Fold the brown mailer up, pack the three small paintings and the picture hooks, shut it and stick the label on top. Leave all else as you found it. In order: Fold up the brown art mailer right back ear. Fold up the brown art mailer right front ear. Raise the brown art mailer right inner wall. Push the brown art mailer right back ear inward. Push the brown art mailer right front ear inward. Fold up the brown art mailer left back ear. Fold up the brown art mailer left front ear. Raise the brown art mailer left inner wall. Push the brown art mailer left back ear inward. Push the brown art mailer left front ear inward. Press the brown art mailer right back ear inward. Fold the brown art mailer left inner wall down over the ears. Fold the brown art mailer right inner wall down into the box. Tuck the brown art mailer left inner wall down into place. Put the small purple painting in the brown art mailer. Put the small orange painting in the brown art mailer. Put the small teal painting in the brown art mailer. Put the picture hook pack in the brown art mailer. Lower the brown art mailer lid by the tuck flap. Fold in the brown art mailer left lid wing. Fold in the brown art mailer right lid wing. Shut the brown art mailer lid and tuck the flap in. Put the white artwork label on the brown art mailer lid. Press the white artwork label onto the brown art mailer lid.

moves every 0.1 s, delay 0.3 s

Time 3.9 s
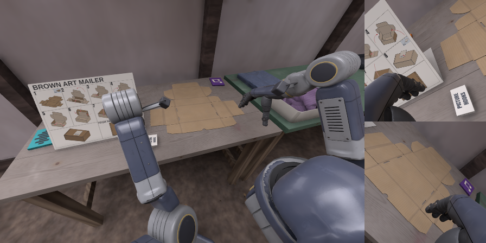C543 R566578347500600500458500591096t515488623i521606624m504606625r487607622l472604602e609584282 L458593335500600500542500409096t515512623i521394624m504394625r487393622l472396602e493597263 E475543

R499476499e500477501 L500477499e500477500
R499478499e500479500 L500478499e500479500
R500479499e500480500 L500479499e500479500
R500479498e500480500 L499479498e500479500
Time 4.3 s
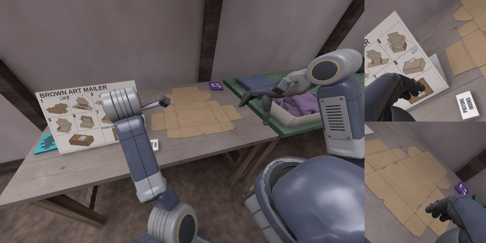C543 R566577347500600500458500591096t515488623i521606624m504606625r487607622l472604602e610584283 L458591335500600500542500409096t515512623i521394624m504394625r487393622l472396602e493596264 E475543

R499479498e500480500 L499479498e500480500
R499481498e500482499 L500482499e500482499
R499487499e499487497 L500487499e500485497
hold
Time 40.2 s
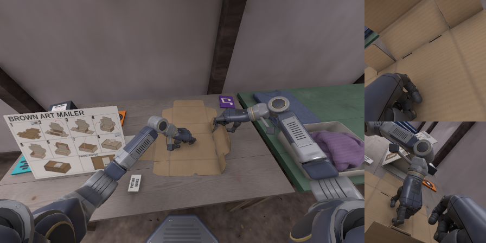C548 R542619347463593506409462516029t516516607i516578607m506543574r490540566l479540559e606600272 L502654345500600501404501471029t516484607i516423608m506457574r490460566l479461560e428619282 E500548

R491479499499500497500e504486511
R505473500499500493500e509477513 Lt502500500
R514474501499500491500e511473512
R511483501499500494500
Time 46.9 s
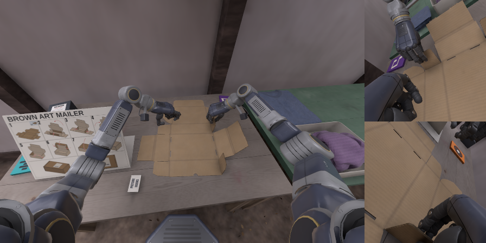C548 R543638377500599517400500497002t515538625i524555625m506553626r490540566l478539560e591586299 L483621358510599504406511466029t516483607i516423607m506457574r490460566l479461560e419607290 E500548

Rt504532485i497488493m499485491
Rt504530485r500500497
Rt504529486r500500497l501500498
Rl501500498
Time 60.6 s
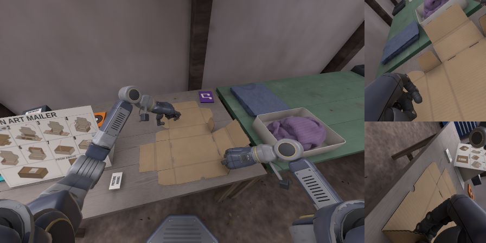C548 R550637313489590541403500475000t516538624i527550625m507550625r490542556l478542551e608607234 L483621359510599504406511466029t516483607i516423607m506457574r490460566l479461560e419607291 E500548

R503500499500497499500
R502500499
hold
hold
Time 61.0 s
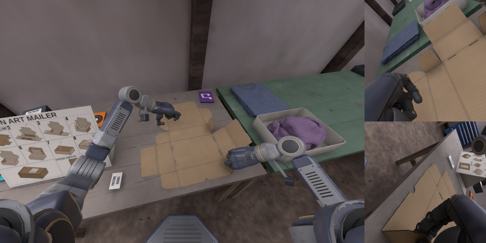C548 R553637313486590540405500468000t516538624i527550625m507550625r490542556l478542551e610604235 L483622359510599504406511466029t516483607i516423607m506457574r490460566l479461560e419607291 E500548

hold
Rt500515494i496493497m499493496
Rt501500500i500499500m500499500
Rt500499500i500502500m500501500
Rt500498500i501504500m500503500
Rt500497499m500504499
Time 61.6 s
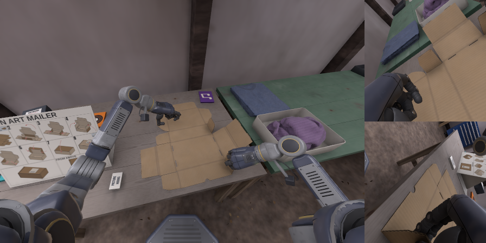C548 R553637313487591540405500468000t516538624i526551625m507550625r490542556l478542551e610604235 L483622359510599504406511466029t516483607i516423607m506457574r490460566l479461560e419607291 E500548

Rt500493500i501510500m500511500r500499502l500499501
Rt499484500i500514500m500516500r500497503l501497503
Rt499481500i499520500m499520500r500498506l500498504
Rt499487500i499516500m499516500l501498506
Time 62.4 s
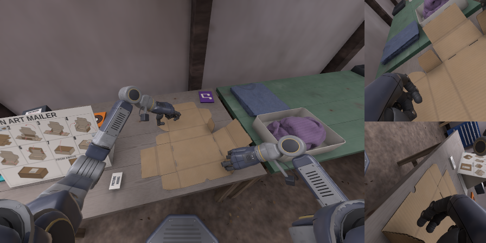C548 R553637313487591540405500468043t515517624i526575626m506575625r490540562l478539556e610604235 L483622358510599504406511466029t516483607i516423607m506457574r490460566l479461560e419607291 E500548

Rr500500502
Rr500500502
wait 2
R499497499
R499491499
R500482499
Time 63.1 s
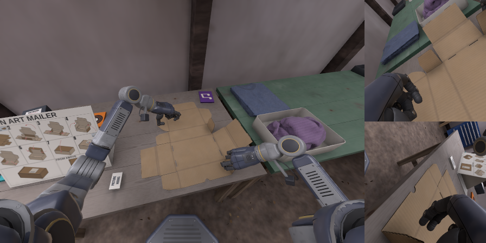C548 R553637313487591540405500468046t515516624i524577626m506577625r490540565l479539560e610604235 L483622358510599504406511466029t516483607i516423607m506457574r490460566l479461560e419607291 E500548

R500473499
R499467499
R499461499e513483514
R500455499e515477517
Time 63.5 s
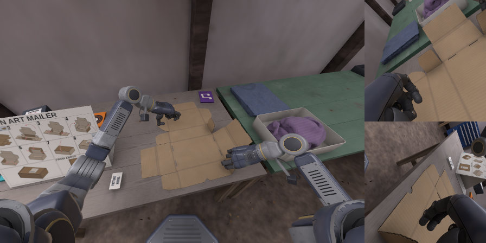C548 R553633313487591540405500468046t515516624i524577626m506577625r490540566l479539560e611603236 L483622358510599504406511466029t516483607i516423607m506457574r490460566l479461560e419607291 E500548

R499456499e513477517
R499464499e509481515
R499477499e506488510
R499490499
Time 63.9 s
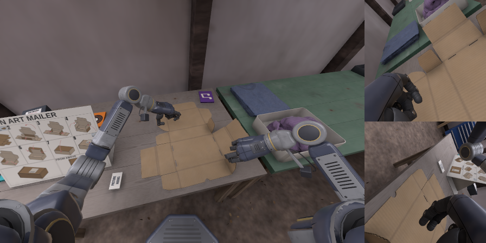C548 R554616313487591540405501468046t515516624i524577626m506577625r490540566l479539560e616595242 L483622358510599504406511466029t516483607i516423608m506457574r490460566l479461560e419607291 E500548

hold
hold
hold
hold
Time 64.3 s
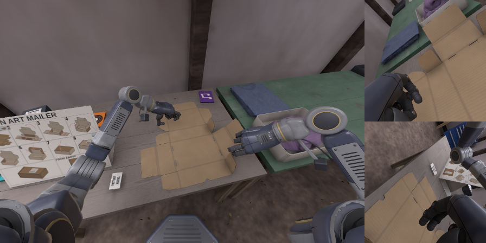C548 R553606313487591540405501468046t515516624i524577626m506577625r490540566l479539560e619590246 L483622358510599504406511466029t516483607i516423607m506457574r490460566l479461560e419607291 E500548

hold
R500500500
hold
R500500499
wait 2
B500499501
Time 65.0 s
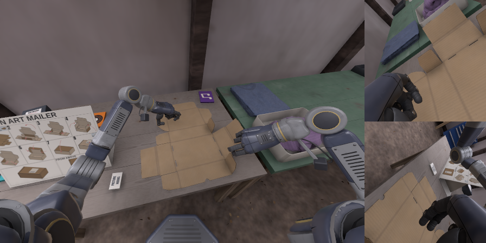C548 R553606313487591540405500468046t515516624i524577626m506577625r490540566l479539560e619590246 L483622358510599504406511466029t516483607i516423607m506457574r490460566l479461560e419607291 E500548

B497491507
B493478518
B489463529
B487453537
R505500498500500501500 B486449541
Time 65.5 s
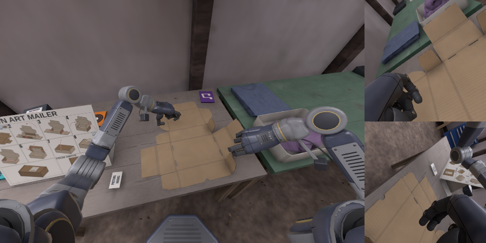C548 R554606313487591540405501468046t515516624i524577626m506577625r490540566l479539560e620590244 L483622358510599503406511466029t516483607i516423607m506457574r490460566l479461560e420607291 E500548

B486451540
B488459534
B492472524
B497487511
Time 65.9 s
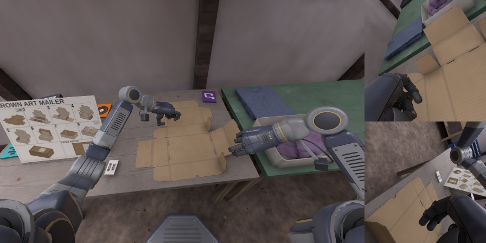C548 R553606313486591540405500468046t515516624i524577626m506577625r490540566l479539560e616590245 L482621359510599504406510467029t516483607i516423608m506457574r490460566l479461560e416608293 E500548

hold
hold
hold
hold
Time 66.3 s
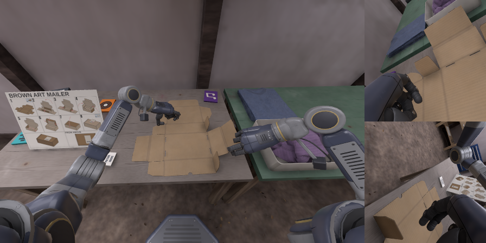C548 R552606314486591540405500467046t515516624i524577626m506577625r490540566l479539560e618590247 L482621359510599504406510466029t516483607i516423608m506457574r490460566l479461560e417607291 E500548

hold
hold
hold
hold
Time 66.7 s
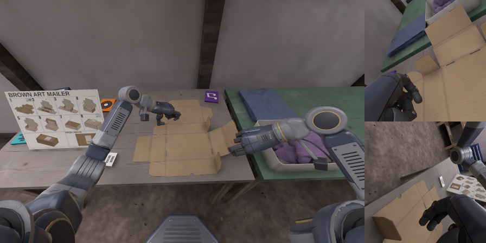C548 R554606313486591540405500467046t515516624i524577626m506577625r490540566l479539560e619590246 L483621358510599504406511466029t516483607i516423607m506457574r490460566l479461560e419607291 E500548

hold
Rt500498500i500503500m500503500 L490503505500499500500
Rt500489500i500512500m500511500 L479507512500498500500
R498500502t500481500i500519500m500519500 L466512519500497500500
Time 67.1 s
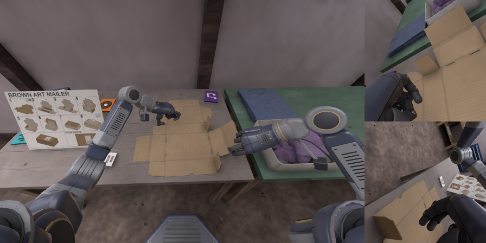C548 R553606313486591540405500467046t515516624i524577626m506577625r490540566l479539560e619590246 L483622358510599504406511466029t516483607i516423608m506457574r490460566l479461560e419607291 E500548

R495501507498502500500t500484500 L458516524500497500500
R489503520495505499500m500509500 L458520524500497500500
R482505533492508499500t500497500 L464526521500497500500
R477506542490510499500e495485552 L476538513
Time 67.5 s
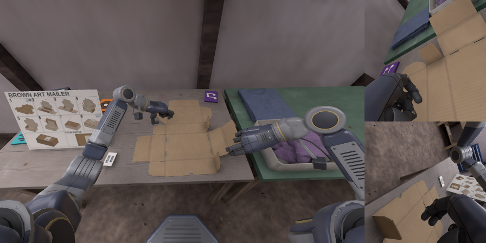C548 R553606314486591540405500468074t515503624i524592626m506591625r490540566l479539560e619590246 L472626365510599504408510463029t516483607i516423607m506457574r490460566l479461560e417607290 E500548

R476507546489511499500e490482555 L488547504
R476507548489512499500e484484554 L497545499
R476508548490512499500e478488551 L501536499
R475508547490512498500e473487550 L502523499
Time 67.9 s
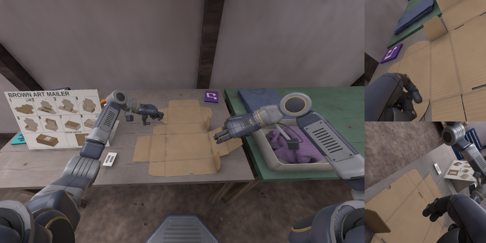C548 R545609329492596528402498480084t515497624i524596626m506596625r490540566l479539560e618586262 L459640373510599503409511460029t516483607i516423607m506457574r490460566l479461560e416606290 E500548

R475508547489512498500e469487547 L501511499
R476509546490511499500e465489543
R477513543491510499500e462493538
R478524533494507500500e466501528
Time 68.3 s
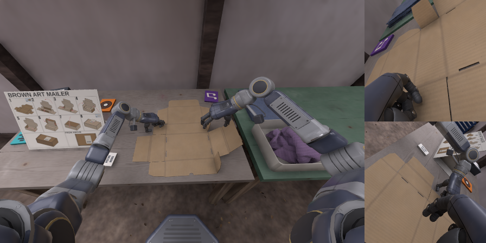C548 R535612349498599512400498498084t515497624i524596626m506596625r490540566l479539560e609579285 L459653373510599504409510461029t516483607i516423607m506457574r490460566l479461560e419610288 E500548

R479535523497504500500
R482544514
R485548509 L501501498t500501500
R491549505e483520501
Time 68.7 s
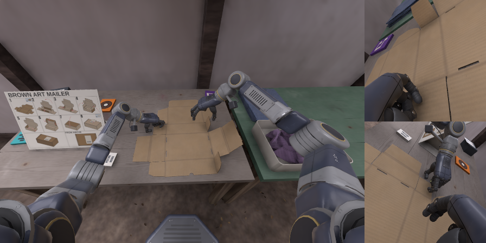C548 R525621366500600500401500510084t515497624i524596626m506596625r490540566l479539560e594576301 L459654373509599504409510461029t516483607i516423607m506457574r490460566l479461560e419610288 E500548

R496546502e486518499 Lt500501500
R499536500e490515498
R500525499
R501515499
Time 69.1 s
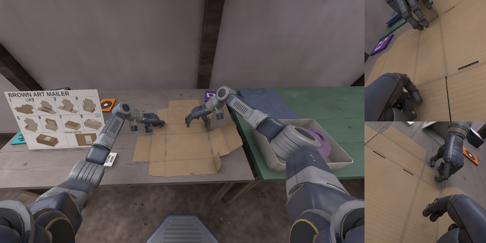C548 R520642370500600499401500511084t515497624i524596626m506596625r490540566l479539560e585585304 L459654372509599504409510461029t516483607i516423607m506457574r490460566l479461560e419610287 E500548

R501512498 L500501499
R502513498
hold
Rm499503502 Lt501501500
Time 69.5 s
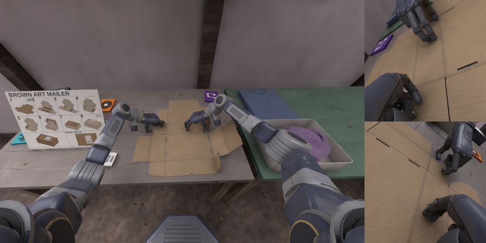C548 R519649370499600501401499511084t515497624i524596626m507595624r490540566l479539560e582589304 L459654373509599504409510461029t515483607i516423608m506457574r490460566l479461560e419610288 E500548

Rt501502501
hold
Rm499504502 L504501500
Rt501503501 L508501500
Rt501503500m499505502 L510502500
Rm499506502 L509502500
Rt501503500 L507501500t501500500
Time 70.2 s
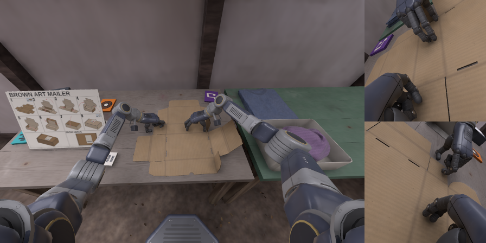C548 R519649371499600501401499511084t515496624i524596626m507594625r490540566l479539560e582589305 L460654373509599504409510461029t516484607i516423607m506457574r490460566l479461560e419610289 E500548

Rm499506502 L507501500500500499500
Rt501504501m499507502 L506497500501500498500t502498499
L505492500501500497500
Rm499508502 L506487500501500496500t502496499
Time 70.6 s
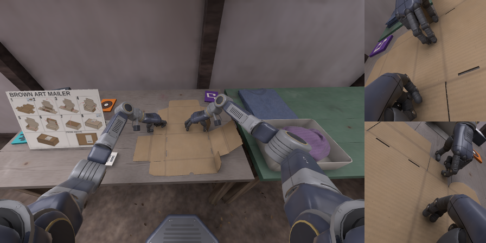C548 R519649371499600501401499511085t515496624i524596626m507594625r490540566l479539560e582589305 L462653374509600504409510460031t515486607i516423607m506457574r490460566l479461560e420610290 E500548

R502513498t501505501 L507484500502500495500
Rm498509502 L510482500503500494500t503495498
L513480500503500493500e498500498
Rm498509501 L516480500502500492500t503494497
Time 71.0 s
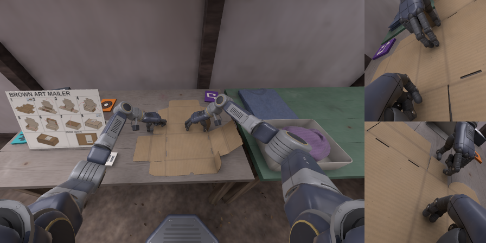C548 R519649371499600501401498511084t515496624i524596626m507594625r490540566l479539560e582589304 L462651373512599505409513461032t515486608i516423607m506457574r490460566l479461560e420611289 E500548

Rt501505501 L517483500502500493500t503494497
Rm498510501 L509486500501500495500
L498491500
L484505500500500501500
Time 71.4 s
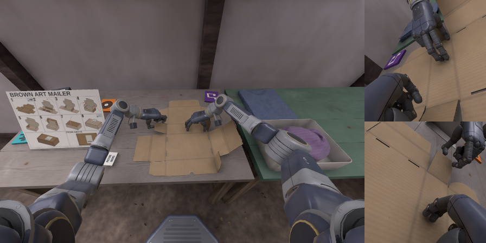C548 R520649371498600501401498511084t515497624i524596626m506595626r490540566l479539560e582590304 L465642374521597510411523461030t516485607i516423608m506457574r490460566l479461560e419611288 E500548

L476521499499500503500t498503501
Rt501503500m498509500 L483531499498499503500
L494531501499498502500t498503501
Rt501503500 L506520502500497501500t499502501
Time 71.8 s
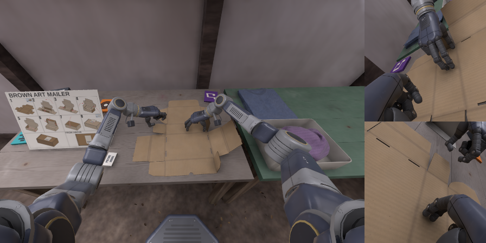C548 R519649371499600501401499511083t515499625i524596626m507597626r490540566l479539560e581589304 L463639373524596511411526462025t518480605i516423607m506457574r490460566l479461560e418611287 E500548

L514508502500497501500
Rt501503501m498507501 L519501502500497501500
Rm498505501 L520498502500496500500
Rt500503501 L518489502501495498500
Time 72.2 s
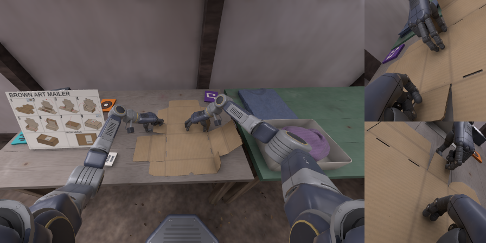C548 R519649371499600501401499511085t515498624i524596626m506598625r490540566l479539560e582589304 L460651373521597510412523459028t516483607i516423607m506457574r490460566l479461560e419613285 E500548

Rm499504501 L516482502502495497500
L518480502502495497500e500502498
Rm499504501 L522483503501494498500
Rm499503501 L525489504500492499500
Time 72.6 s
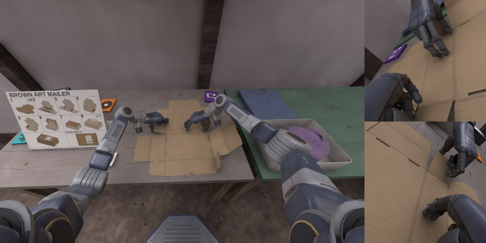C548 R519649371499600501401499511086t515497624i524596626m506599625r490540566l479539560e581589304 L468649374521597511414524454029t516484607i516423607m506457574r490460566l479461560e422615285 E500548

L528496504499491501500
L529505504497489503500t501498499
Rm500503502 L529515504496487504500t502495498
Rm500502502 L523521505496486504500t504495498
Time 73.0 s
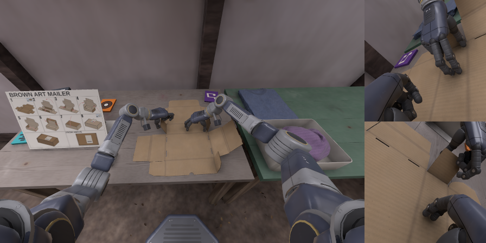C548 R519649371499600501401499511086t515497624i524596626m506598625r490540566l479539560e582589304 L477642376522596515420527447031t515485608i516423607m506457574r490460566l479461560e423615284 E500548

L519528506496487502500t508492498m500502499
Rt501504500i500499500m501499500 L512531507496490501500t510490497m500503497
Rt501508501i500497500m501496500r500501498l500500498 L506521504497495501500t506495498m500502498
Rt500513501i500494501m500493500r500500497l501500497 L502510500
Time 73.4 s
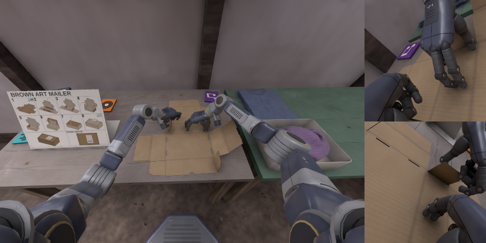C548 R519649372499600502401499512086t514497624i524596626m505598625r490540566l479539560e581590306 L487643378513598514428519433037t507489608i516423607m506452578r490460566l479461560e428615288 E500548

Rt499512502i500496501 L500502499t503500500m500501499
Rt499509501i500498500m500495501r500500497l501501497 L498492498500501499500t502502500
Rt500507501i500499500m500496501r500500497 L493481499501503499500t501503501
Rt500506501l500500498 L485472499501506499500t499503501
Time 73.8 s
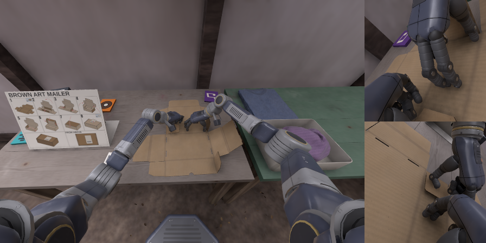C548 R519649371499600501401499511085t516496624i523595626m507598624r490540564l479539558e581589304 L490652378509599511434514426025t518479605i516423607m506457574r490460566l479461559e431616287 E500548

Rt500505501m500497501r500501499l500501499 L477469498500507500500t498503501e483491504
Rt499504501i501500500 L472470497499507500500t497502501
Ri500501500m500498501r500501501l500500501 L472472497499507501500
Rt499503500r500500502l500499502 L475475498499507501500
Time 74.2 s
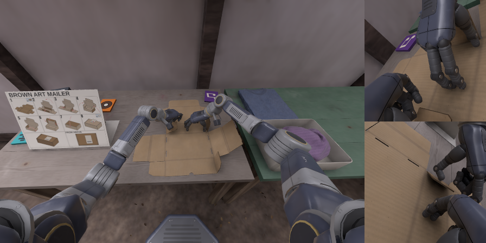C548 R519649371499600501401499511085t516496624i523595626m506598624r490540561l479540555e581589304 L488646377510599511432515429026t519481606i516423607m506457574r490460566l479461559e428615287 E500548

Rr500500502 L480478498499506501500
Rt500504501 L489487499499504500500
Rt500504501 L496496500
hold
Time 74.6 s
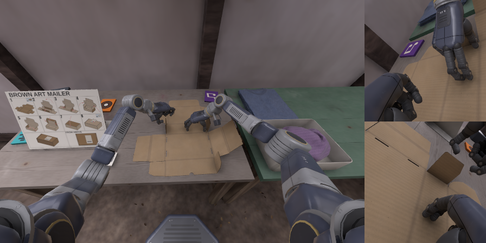C548 R519649371499600501401499512085t515496624i523594626m506597624r490541561l479540556e582589304 L476632376511599510424515437029t516483607i516423607m506457574r490460566l479461559e422611289 E500548

Rt500503500r500500501l500500501
Rt500504501
hold
L501501501
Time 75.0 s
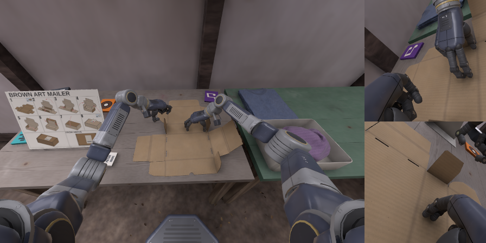C548 R519649371499600501401499511085t515496624i523594626m506597624r490541562l479539557e581589304 L472628375511599509421514440029t516483607i516423607m506457574r490460566l479461559e420609290 E500548

hold
Rt500507501i500499500m500496501r500500499l501500499 L501501501
Rt500509501i500498500m500495501r500500497l501501498
Rt500510501
Rr500500497l500500498
R503509497t500508501m500496501r499501497l500500498 L500500494
R503503497t500507501i500499501r499501498 L498500483500501500500
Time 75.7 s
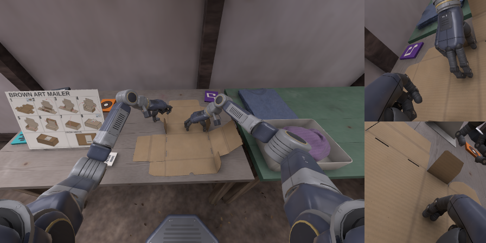C548 R519649371499600501401499511085t516496625i523594625m506597624r490541562l479540556e581589304 L473629376511599508422514440029t516483607i516423607m506457574r490460566l479461559e420609290 E500548

R502495494t500505500m500497501r500501500 L496500469500502500500
R502486488t500503500i500501500r500500502l500500501 L493499455500502500500
R502482475r500499503l500500502e521497489 L492499446500502500500e495521462
R502488459t499496500i500502499m500501500r500500504l500500504e529502480 L492499443500503500500
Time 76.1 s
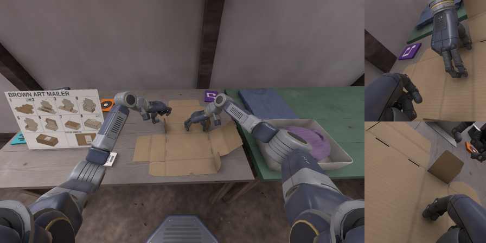C548 R519649370500600500401500511082t515499625i523594626m506597625r490542559l479540554e582589303 L472629370511599508421514440029t516483607i516423607m506457574r490460566l479461559e420611287 E500548

R503496448r500500504e532508472 L492500443500504500500
R503500444e530511468 L492503445499504501500
R503500444m500501500r500500502l500500501e526510467 L491511450498505501500
R503500444r500499501e523509467 L489522456498508502500
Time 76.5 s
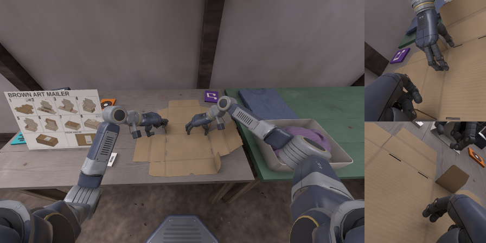C548 R520644357500600500401500511081t515499625i523595625m506595625r490541562l478540557e591589298 L469629348512599509419515443029t516483607i516423607m506457574r490460566l479461559e418620271 E500548

R503502447r500499501l500499501e520508468 L488533461498511502500
R502506453r500499501e515509470 L489539467498511502500
R501512466e508509477 L493540476499509502500
R500517482l501500501 L498537487499505501500
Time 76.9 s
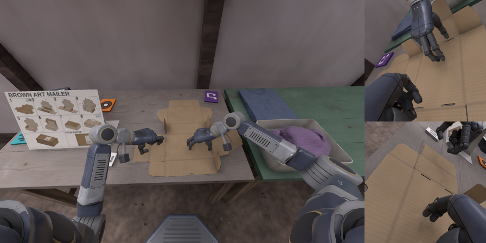C548 R522644333500600501401500511084t515497625i523596625m506596625r490541565l478540558e603593283 L464635327511599507414513451029t516483607i516423607m506457574r490460566l479461559e426629253 E500548

R500517494 L501528495
R500513499 L501516498
R501513499 L501508499500501501500
Rt501501500
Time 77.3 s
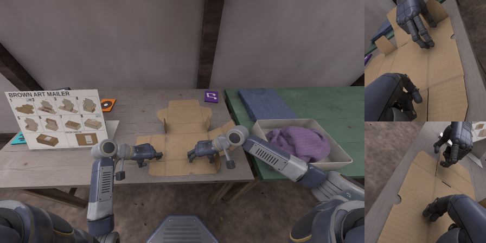C548 R522649322499600501401499511084t515497625i523596625m506596625r490540566l479539559e608597273 L462651319510599504409511460029t516483607i516423607m506457574r490460566l479461559e440633241 E500548

Rt501502500m500503502 Lt500501500
Ri501501500m501504502
Rt502503500
Rm501505502 L503502501
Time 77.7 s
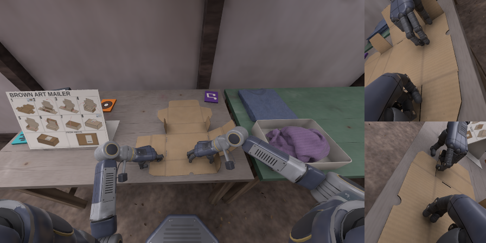C548 R521650322499600501401499512085t514495624i523596625m506594624r490540566l479539560e607598273 L462654319509600505409510461028t516483607i516423607m506457574r490460566l479461559e443633241 E500548

Rt502504500 L507502501
Rt502504501 L510502501t500501500
Rt502504501m500506502 L510502501
Rt502504501 L508502501
Rt502505501
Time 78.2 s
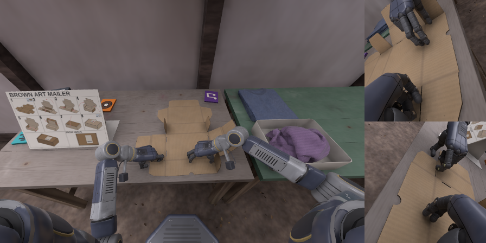C548 R522650322499600501401499512085t515496624i524596625m506595624r490540566l479539560e608598273 L463654319508600504409510461029t516484607i516423607m506457574r490460566l479461559e442633240 E500548

R500501501500500500500m500507502 L500500501500500500500t501498500
Lt502498499
R500502501 Lt501498499
Rt499501500m500501500
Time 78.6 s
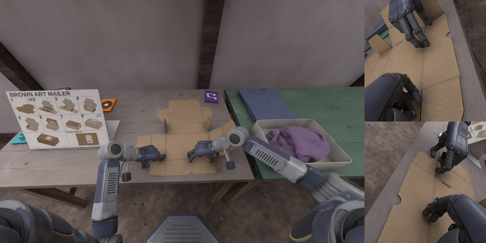C548 R522649322499600502401499512085t515496624i524596625m506594625r490540566l479539560e608598273 L466654320508600505409509461031t515486607i516423607m506457574r490460566l479461559e443633241 E500548

L502500499t500498499
Rm500499500
R501506499499500499500t499500501m500499500 L504497499500500498500
R502513498498500498500m500499500 L507493498500500496500
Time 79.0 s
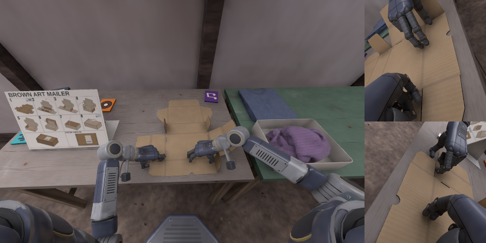C548 R522649322498600502401498512085t516499624i524596625m507600626r490540566l479539560e608598272 L465653319508600505408509461030t516484607i516423607m506457574r490460566l479461559e442633240 E500548

R503515498498499498500t499501501m500499500 L509489498501500495500t500498499
R504516498 L509487499501500494500
Rm501500501 L510484500502500494500t502497499
Rt500503500 L513481500503500493500t503497498
